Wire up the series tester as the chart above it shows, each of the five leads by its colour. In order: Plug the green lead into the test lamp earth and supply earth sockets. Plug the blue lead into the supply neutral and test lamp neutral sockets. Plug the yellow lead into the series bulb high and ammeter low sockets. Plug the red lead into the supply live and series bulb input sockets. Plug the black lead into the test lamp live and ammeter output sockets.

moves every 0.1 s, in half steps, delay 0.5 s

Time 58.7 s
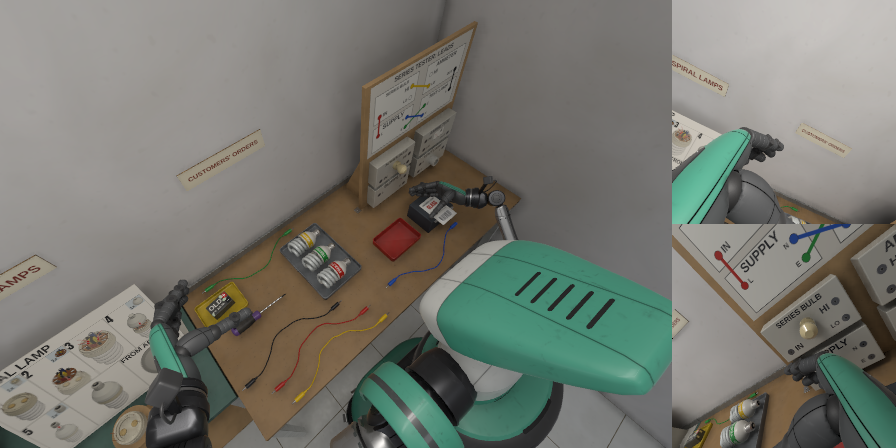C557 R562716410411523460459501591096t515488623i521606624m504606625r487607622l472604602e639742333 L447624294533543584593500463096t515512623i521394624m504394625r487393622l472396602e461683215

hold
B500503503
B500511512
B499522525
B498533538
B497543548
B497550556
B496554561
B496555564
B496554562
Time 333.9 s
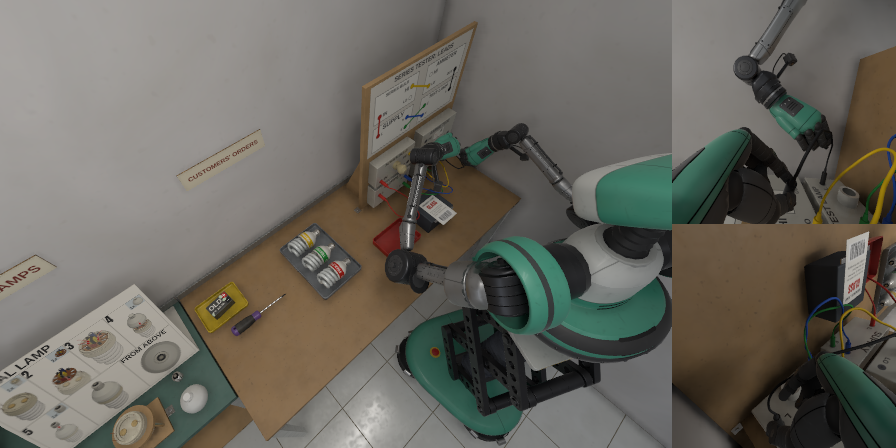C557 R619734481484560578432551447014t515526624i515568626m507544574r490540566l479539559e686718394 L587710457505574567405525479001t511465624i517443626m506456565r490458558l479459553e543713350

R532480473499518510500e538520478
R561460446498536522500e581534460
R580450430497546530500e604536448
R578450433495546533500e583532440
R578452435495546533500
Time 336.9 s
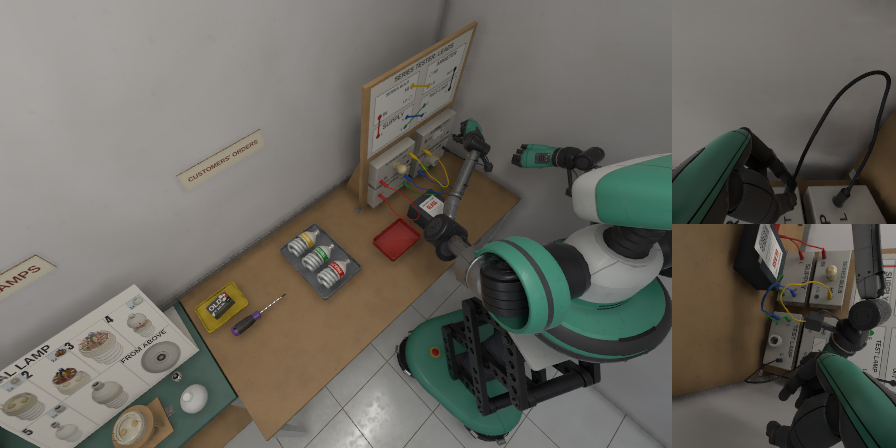C557 R654714453510564576401508507014t515526624i515567626m507544574r490540566l479539559e702733361 L611724491463570562427520434001t512466625i516443626m506456565r490458557l478459552e572706372

L495502507504492504500e502496504
L495504509507492505500
L493502511507492505500e499492506
hold
Lt501492498r500500501l501500501
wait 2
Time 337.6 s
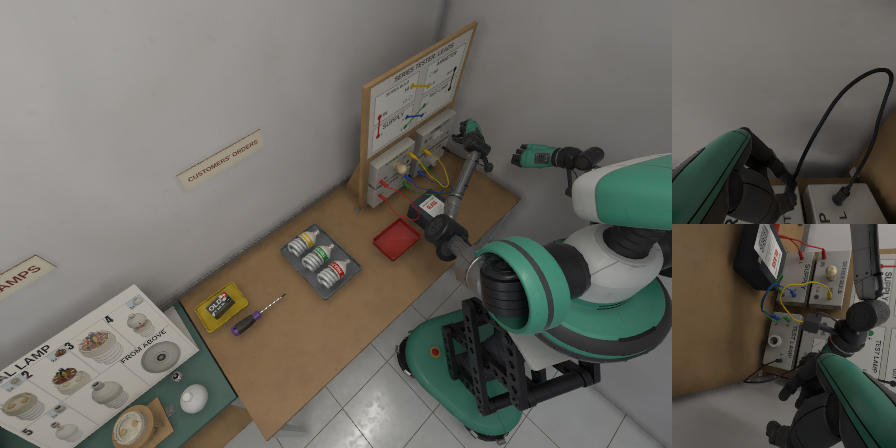C557 R654714453510564576401508507014t515526624i515567626m507544574r490540566l479539559e702733362 L611724491460568562429520432001t512466625i516443626m506456565r490458557l478459552e573706373

hold
hold
hold
R500500500 L498500502
L496500502
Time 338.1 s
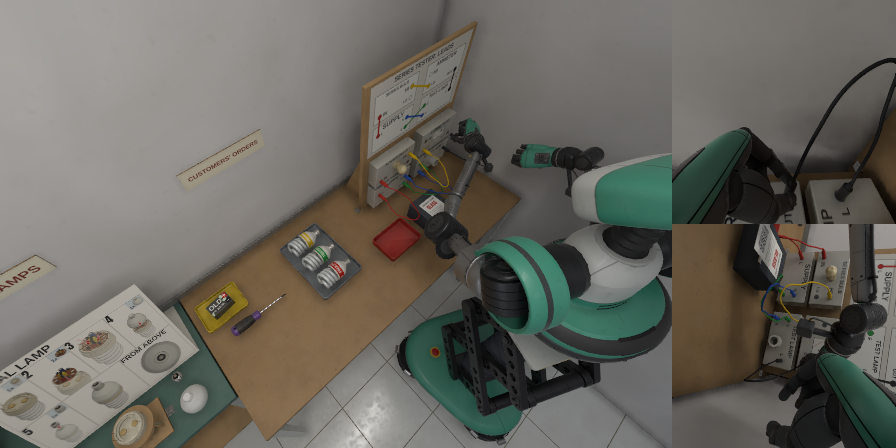C557 R654714453510564576401508507014t515526624i515567626m507544574r490540566l479539559e702733362 L610724493457566562431520431001t511466625i516443626m506456565r490458558l478459553e573705373

L496500504
L496498504
L496498504
L496498502
hold
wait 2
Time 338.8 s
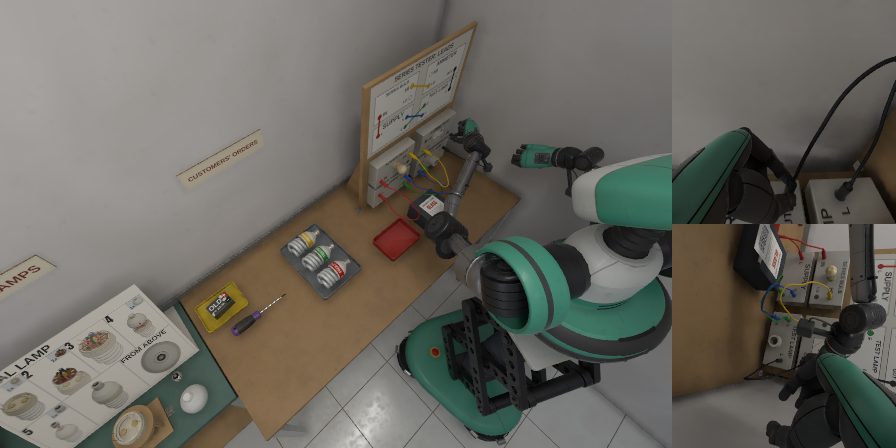C557 R654714453510564576401508507014t515526624i515567626m507544574r490540566l479539559e702733362 L609725493457566562431520431001t511466625i516443626m506456565r490458558l478459553e573704374

L496500502
L496500504
L494500505
L496500504t502490497i502510496
L494500505t501488497i502511496m500499499r500499499l500499499
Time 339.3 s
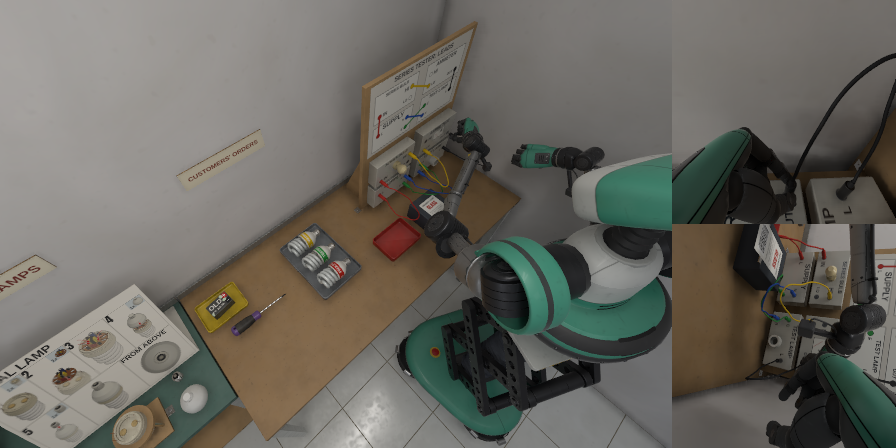C557 R654714453510564576401508507014t515526624i515567626m507544574r490540566l479539559e702733362 L609724494457566562431520431001t511466625i516443626m506456565r490458558l478459553e573704374

L494500505t502487496i502512496m500499498r500499498
Lt502485495i502513495l500499499
Lt502484495i502514495l500500499
Lt502483495i502515494
hold
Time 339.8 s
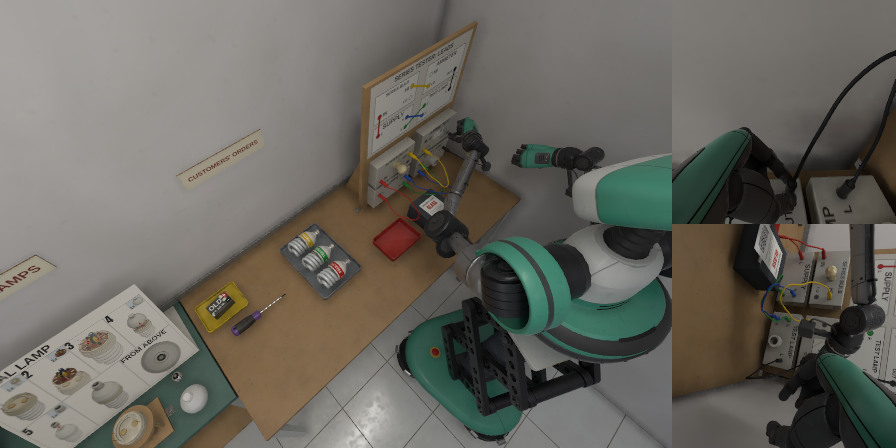C557 R654714453510564576401508507014t515526624i515567626m507544574r490540566l479539559e702733362 L608724494457566562431520431001t511466625i516444626m506456565r490458558l478459553e573704374

Lt503484495
Lm500500499
Lt501492498i501507498
Lt500499500i500499500m500500501
Lt500501500m500500501
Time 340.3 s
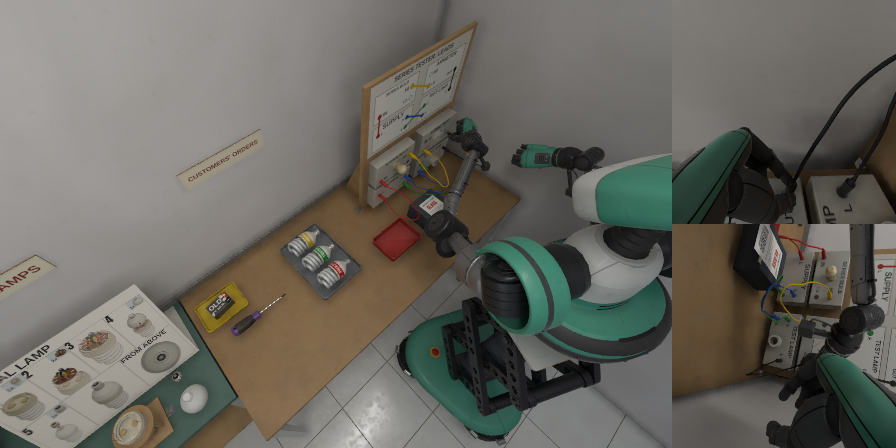C557 R654714453510564576401508507014t515526624i515567626m507544574r490540566l479539559e702733362 L608724494457566562431520431001t511466625i516444626m506455563r490457556l478458551e573704374

Lt500501500i500499500
Lt500502500i500498500
Lt500503500i499497500
Lt502505499i499493499m500500502r500501502l501502502
Lt503502500i499495500m500503505r500503504l500501503
Lt503500500m500501504r500502506l501502506
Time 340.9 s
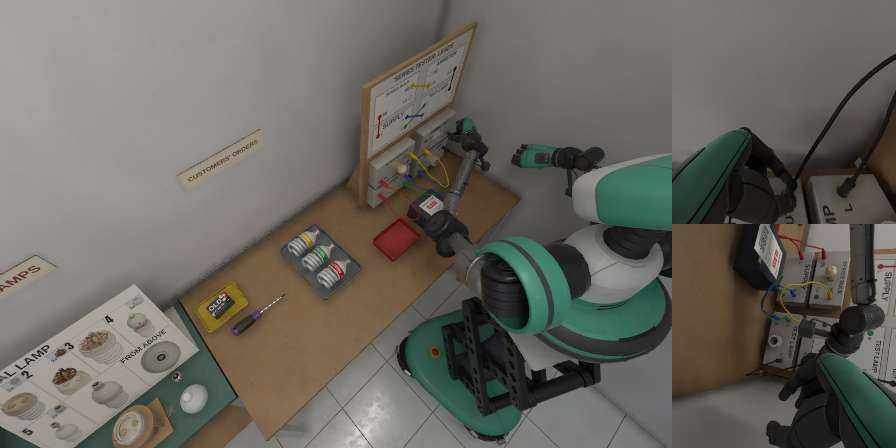C557 R654714453510564576401508507014t515526624i515567626m507544574r490540566l479539559e702733362 L608724495457566562431520431004t511468625i516443626m507455564r490457556l478458551e573704374

Li500499500m500502505r500501503
L502498500t502499500r500500502l501500502
L506498495m500501504r500500502l500500502
L509498489
L510498481500502500500r500500502
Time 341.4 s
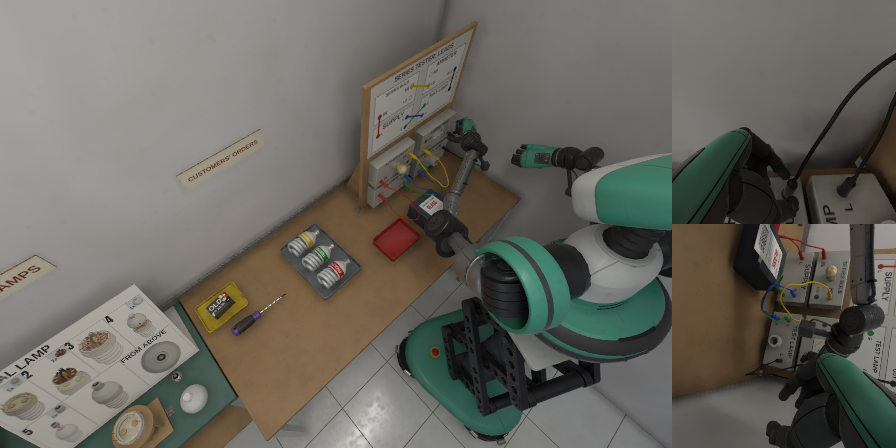C557 R654714453510564576401508507014t515526624i515567626m507544574r490540566l479539559e702733362 L608724495457566562431520431010t513471625i515436626m507457568r490460560l478460555e573704374

L514494473498504498500m500499501r500500502l501500501
L519492466496506496500r500500502l501500501
L515496464493510495500m499499501
L499506468493512495500m499499501
L484514477493510495500
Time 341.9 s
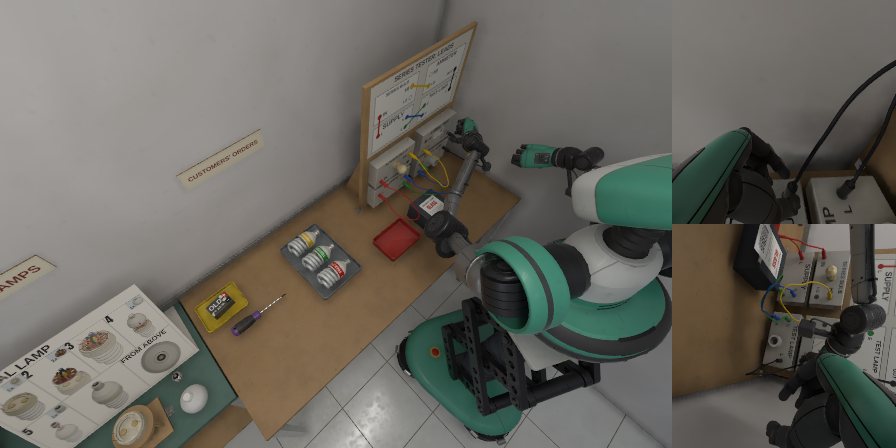C557 R654714453510564576401508507014t515526624i515567626m507544574r490540566l479539559e702733362 L609724493458566562430520431009t515470625i515436625m507458572r490460564l478461558e572705373

L483516488
L489514495
L494510499
Li500502500
hold
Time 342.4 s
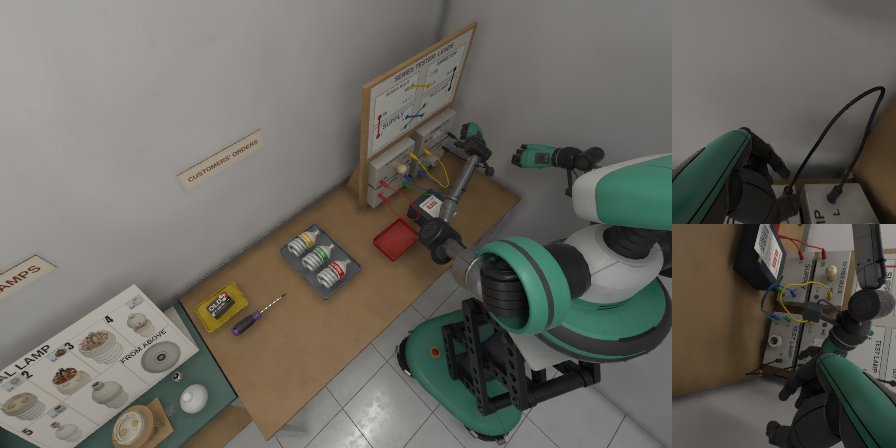C557 R654714453510564576401508507014t515526624i515567626m507544574r490540566l479539559e702733362 L611725485465570562426520436009t515470625i515436625m506457574r490460566l479461559e566708369

Li500503500
hold
Li500504499
hold
hold
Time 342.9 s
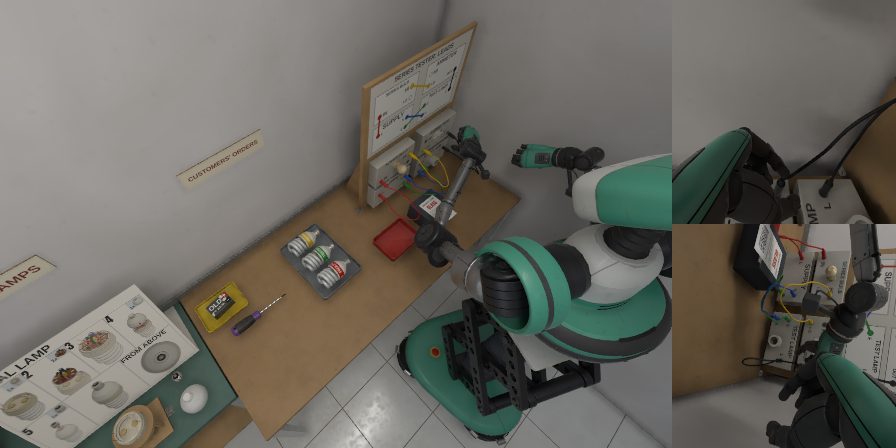C557 R654714453510564576401508507014t515526624i515567626m507544574r490540566l479539559e702733362 L609726485466570562426520436010t515470625i515434626m506456574r490460566l479461559e565709368

L496502502i500504499
L494500503
L493498507
L493498511i500504499
L493496515
L492494517
L488492517
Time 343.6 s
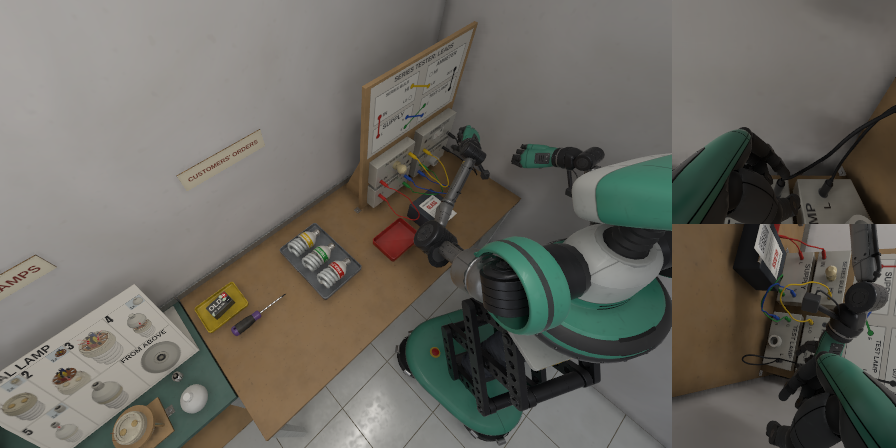C557 R654714453510564576401508507014t515526624i515567626m507544574r490540566l479539559e702733362 L609726485466570562426520436009t515470625i515435625m506456574r490460566l479461559e565709369

L481494516i499498501
L479496516i499495502
L479498516i498493503
Li498491503
L481502516i497488503
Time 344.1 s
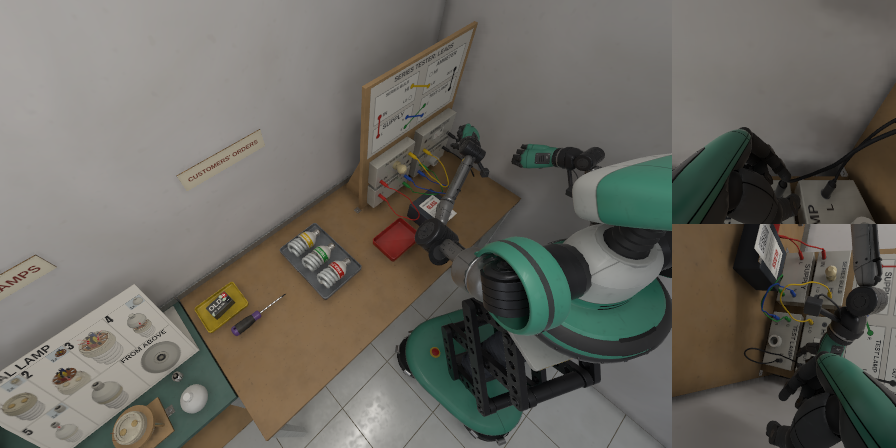C557 R654714453510564576401508507014t515526624i515567626m507544574r490540566l479539559e702733362 L609725487466571562425520437006t515470625i516442624m506456574r490460566l479461559e566707370

L479504516i496487503
L479506514i496485503
L479504510i496487503
L478500506i496488502
L481498510i496488502
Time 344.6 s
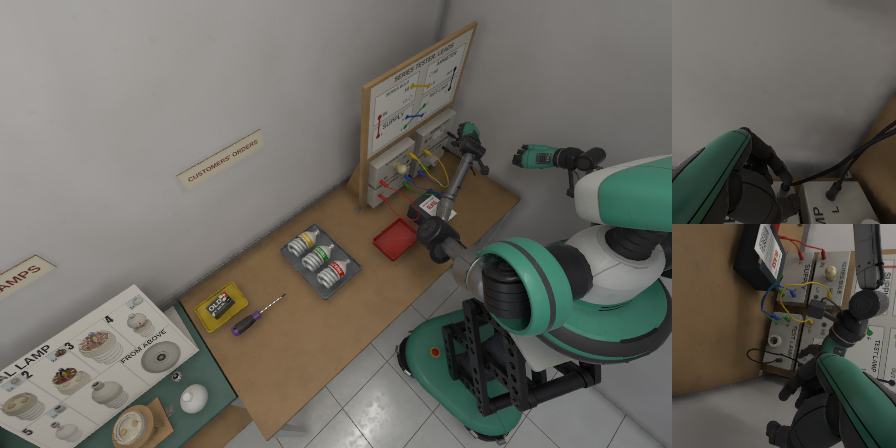C557 R655713452510564576401507507014t515526624i515567626m507544574r490540566l479539559e702733362 L610724487467571562425520437005t515470625i517444623m506456574r490460566l479461559e566706371

Li496489501
hold
hold
hold
L492496503t500502500i495487501
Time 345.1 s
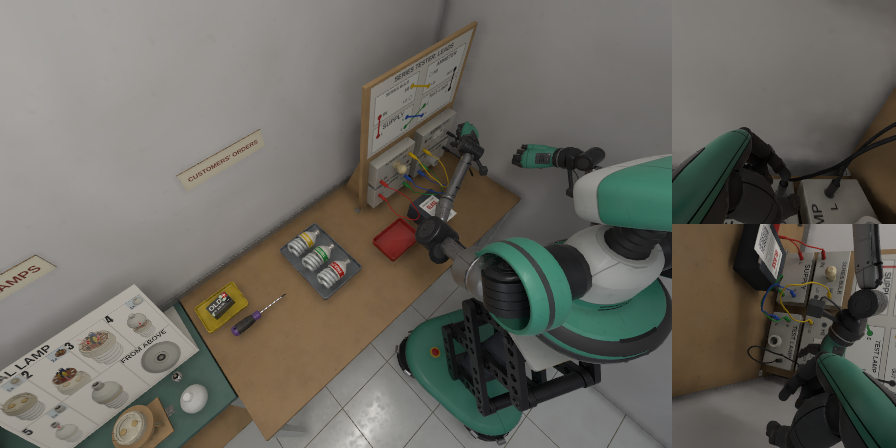C557 R654713452510564576401508507014t515526624i515567626m507544574r490540566l479539559e702733362 L608725487467571562425520437009t515470625i516436626m506456574r490460566l479461559e565706370

L501496492t500504500i495485501
L511492485i496486501
L518488474i498497500
L522474452500500502500i501507499
L516466428498500504500i502510499
L486462409495498507500
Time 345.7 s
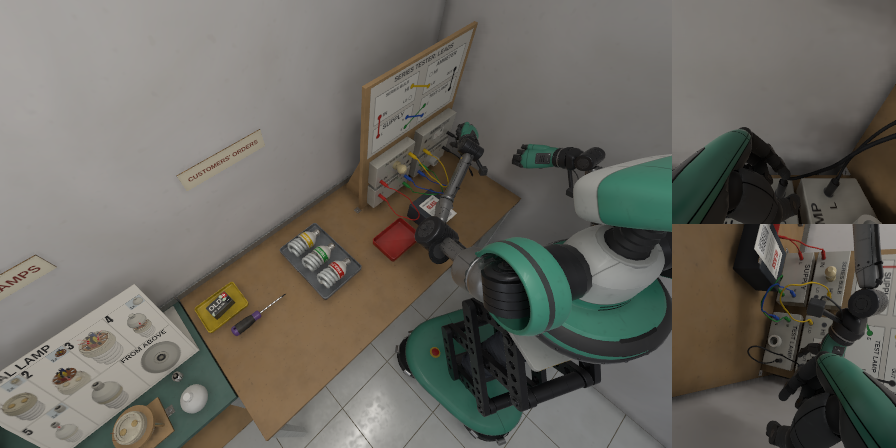C557 R654714452510564576401508507014t515526624i515567626m507544574r490540566l479539559e702733362 L608725487466571562425520437012t515471625i515433626m506456574r490460566l479461559e565707370

L449464400491496511500
L424466396489496513500
L418468397487496513500
L420466397487496513500
L422466397487494513500
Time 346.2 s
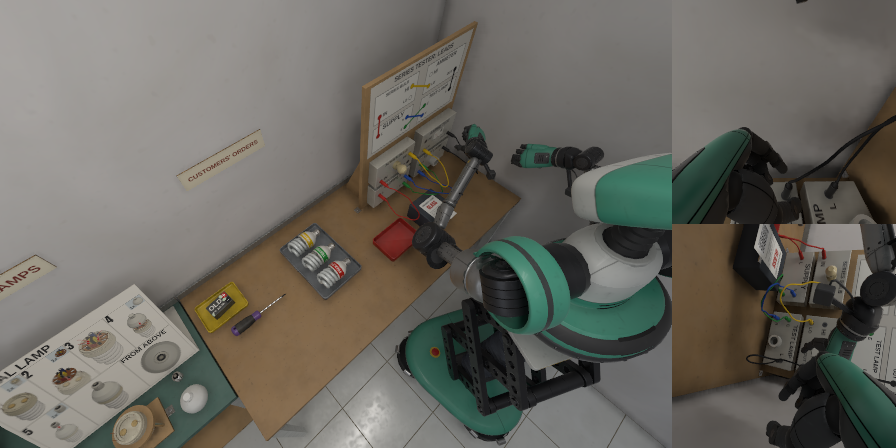C557 R654714453510564576401508507014t515526624i515567626m507544574r490540566l479539559e702733362 L612719476465570562425519436016t515474625i515430626m506457574r490460566l479461559e561711365

L422466397487494513500
L425468402489496513500e431474448
L439474421491498511500
L457482446493498509500
L478490474494498505500
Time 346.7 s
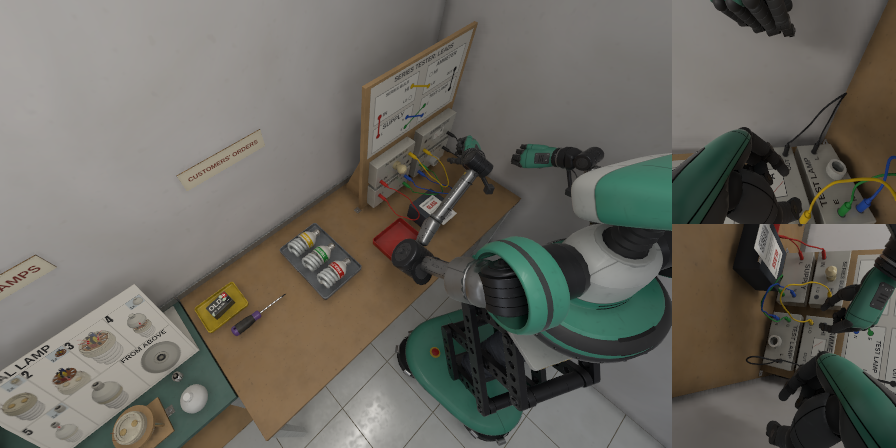C557 R654714453510564576401508507014t515526624i515567626m507544574r490540566l479539559e702733362 L594711450456571555426506433015t515474625i515432626m506457574r490460566l479461559e543712352

hold
L500498500
hold
hold
hold
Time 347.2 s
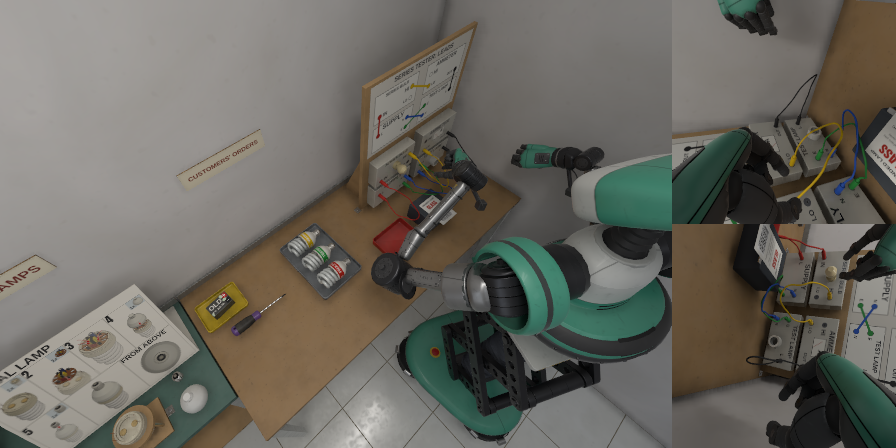C557 R654714453510564576401508507014t515526624i515567626m507544574r490540566l479539559e702733362 L579705431449571549427495431015t515474625i515432626m506457574r490460566l479461559e531707342

hold
hold
hold
hold
hold
